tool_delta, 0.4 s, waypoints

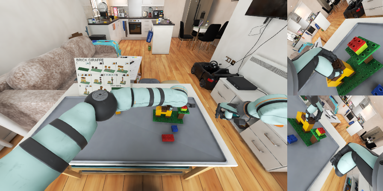R 360 396 274, 0 100 1, -10 -1 99, 0, tips 17 37 68, 14 40 104, 5 37 62. L 159 450 383, 0 100 -1, -7 -1 -100, 25, tips 13 -21 104, 20 -58 105, 4 -59 104. Base. Head 0 31. Camera 555, 0 68 73, 100 0 0

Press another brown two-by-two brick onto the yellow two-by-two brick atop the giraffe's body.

R499502501t500500500i500501501m500500500 L501500500499500501501t500501500i500499500m500499500 B500500500
